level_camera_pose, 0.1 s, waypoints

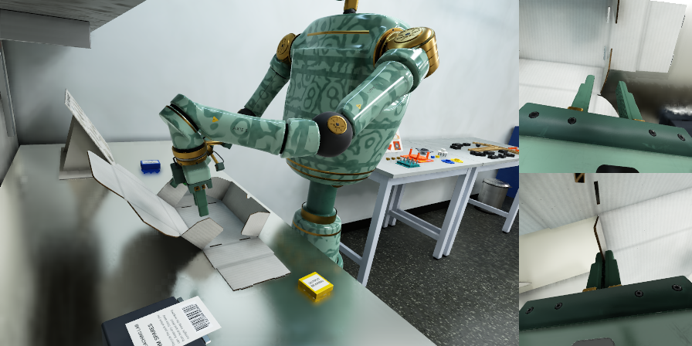R -224 360 876, -50 69 -52, 61 -14 -78, 2. L -102 311 639, 16 97 21, 40 13 -91, 35. Base. Camera 1353, 3 33 94, 100 -10 0
R444590469450569448561486422002 L474578410516597521540513409035 B500500500

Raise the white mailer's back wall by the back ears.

R444592469450569447562485423000 L475585410513597520541513410025
